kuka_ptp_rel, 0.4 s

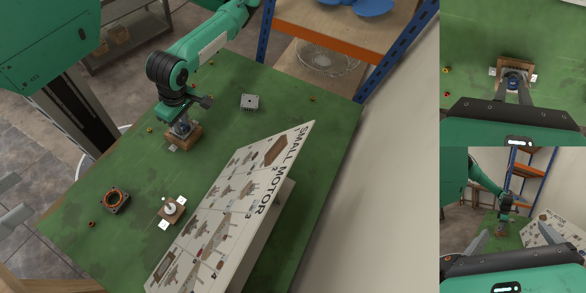R joints -16 52 21 129 -45 65 -88, 384 -259 278, 14 99 -7, 90 -10 42, 110. L joints 59 34 -81 126 -116 98 88, 397 87 54, 0 0 -100, 0 -100 0, 23. Torso joints 638. Base. Camera 706 -185 617, -27 42 -87, 84 54 0

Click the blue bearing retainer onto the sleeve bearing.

L: PTP_REL {A1 -0.72, A2 -0.01, A3 -0.67, A4 -0.68, A5 -1.16, A6 -0.81, A7 -0.44}
L: GRIP(0.0)
